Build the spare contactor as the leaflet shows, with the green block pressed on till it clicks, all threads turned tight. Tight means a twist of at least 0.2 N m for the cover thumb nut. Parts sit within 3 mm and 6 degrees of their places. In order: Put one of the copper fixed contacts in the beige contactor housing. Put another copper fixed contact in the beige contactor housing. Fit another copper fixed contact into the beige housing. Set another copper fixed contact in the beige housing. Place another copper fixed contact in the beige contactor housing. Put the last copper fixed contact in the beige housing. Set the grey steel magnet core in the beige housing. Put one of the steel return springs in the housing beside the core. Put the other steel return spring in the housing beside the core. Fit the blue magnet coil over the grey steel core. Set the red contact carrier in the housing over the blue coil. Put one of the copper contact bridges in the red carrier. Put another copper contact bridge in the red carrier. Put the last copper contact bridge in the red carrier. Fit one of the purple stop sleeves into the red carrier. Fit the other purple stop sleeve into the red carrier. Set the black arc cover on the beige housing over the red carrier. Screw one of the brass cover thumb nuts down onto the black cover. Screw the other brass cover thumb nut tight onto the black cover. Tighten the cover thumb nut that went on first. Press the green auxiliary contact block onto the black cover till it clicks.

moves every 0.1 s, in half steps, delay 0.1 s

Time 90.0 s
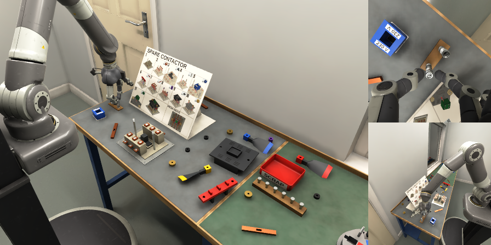C537 R415691557501600505522495597019t500478676i530625657m500520679r470622659e393543498

Rt500506500m500494500
Rt500501499m500498499
Rt500503498i500498501m500494497r500502498
Rt500506497i500493506m500489495r500499501
Rt500508497i500493506m500487495r500494505
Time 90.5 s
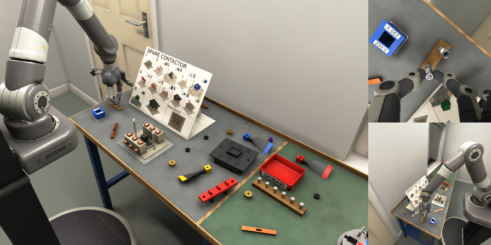C537 R415692557501600505522495597012t500481676i530622659m500516678r470621660e393543499

Ri500492506r500492507
Ri500492506r500491507
Ri500492506m500489496r500493505
R500484500i500492505r500495503
R500462500i500492505r500497502
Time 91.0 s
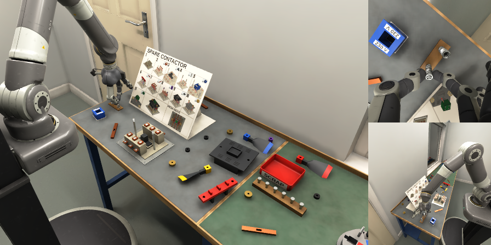C537 R415692557501600505522495597011t500481676i530611667m500515678r470610669e393543499

R502450493i500492505
R503448482500502500500i500492505
R511446459498508501500i500492504
R520440430498514501500
R531442410500522500500i500496502
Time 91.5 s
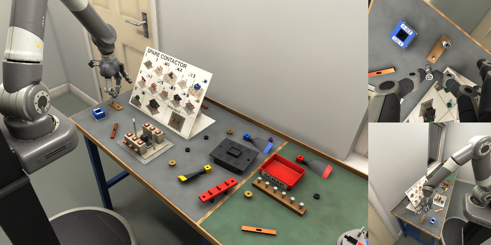C537 R417677550501600505526495596011t500481676i530599674m500515678r470606672e391536488

R540450399500530500500i500497501
R549462401498532501500
R552470406498532501500
R555474409498532501500
R559476408498532501500
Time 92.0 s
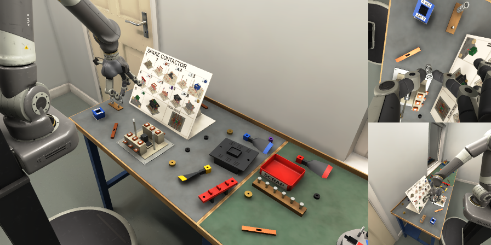C537 R429666524502600505552494585011t500481676i530595676m500515678r470606672e389526466

R558478411498528501500
R553480416498522499500
R543488432498516499500
R533500447498510501500
R520514469498506501500
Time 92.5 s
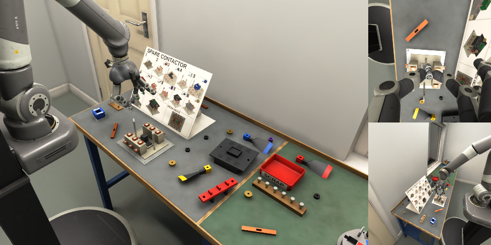C537 R443661502503600504569495572011t500481676i530595676m500515678r470606672e388523453

R509524489
R502520499
hold
R499500498499500498500
hold
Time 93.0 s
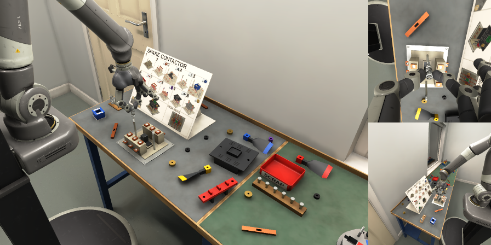C537 R445665499503600503570495571011t500481676i530595676m500515678r470606672e390524455

hold
R501502502
R500506500
R500514500
R500518500
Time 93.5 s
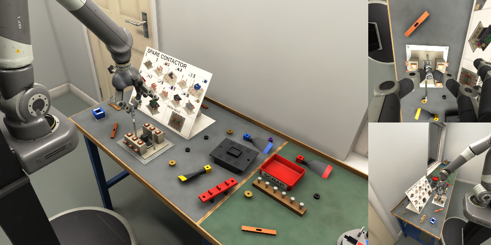C537 R445666499504600503570495571011t500481676i530595676m500515678r470606672e390524455

R500512500
R500504500
hold
hold
R500520500
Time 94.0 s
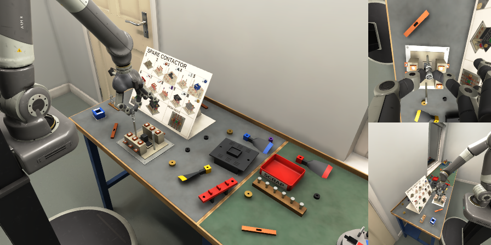C537 R445668499504600503570495571011t500481676i530595676m500515678r470606672e391524457

R500542500
R500554500
R500558500
R500560500
R500558500
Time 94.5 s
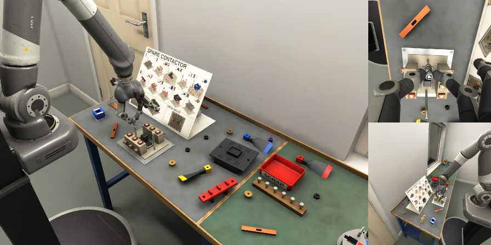C537 R445681499503600503570495571011t500481676i530595676m500515678r470606672e397528466

R500546500
R500532500
R500516500
hold
hold
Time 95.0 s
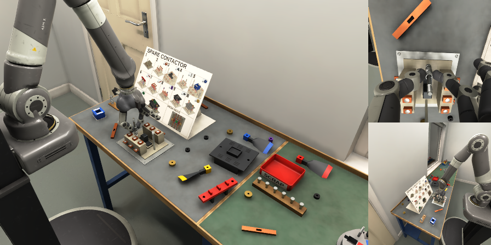C537 R445690500504600503570495571011t500481676i530595676m500515678r470606672e405532474

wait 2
R500500500t500504499m500495498r500501499
R500502500t500501500m500499500r500501500
R500504500t500498500m500501500r500501500
Rt500497500m500503500
Rt500496500m500503500
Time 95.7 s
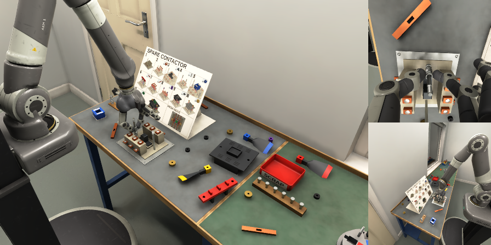C537 R445691500504600503570495571013t500480676i530595676m500516678r470605672e406533474

R500496500
R500480500t500499500i500510495m500502500r500507495
R499458498i500517491m500502500
R499444498i500517490r500514490
R500440500i500516489r500511492
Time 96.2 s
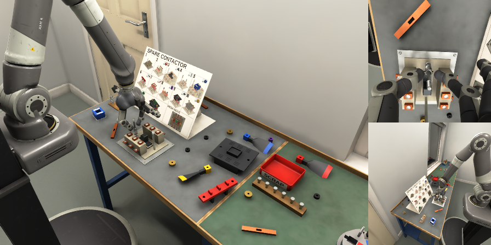C537 R445684499504600504570495571020t500477676i530607670m500520678r470608670e400529469

R500450500i500513491r500508494
R500466500i500509493r500509492
R502484499i500506495r500506495
Rr500507494
Ri500505496
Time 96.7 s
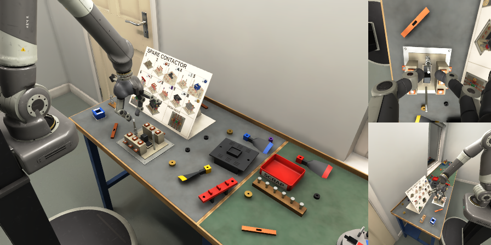C537 R445675499504600504570495571021t500477676i530620661m500521678r470621660e395526463

hold
R497498503t500497500m500504500
R486490516t500491500i500501499m500509500
R470482533
R448484558
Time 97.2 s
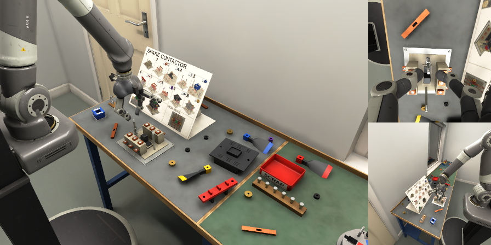C537 R444674501504600503570495571027t500474676i530625657m500524678r470625657e394526462

R430490582501498502500
R425492594
R424492597500498500500
R421498595e473510543
R419508596
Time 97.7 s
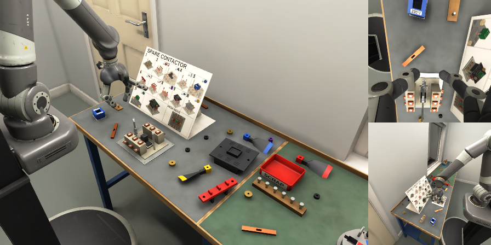C537 R425670523504600503569495572038t500468676i530624657m500530678r470625657e388526467

R424516599501498502500
R433520600
R452526603
R472530606
R491532592502498501500
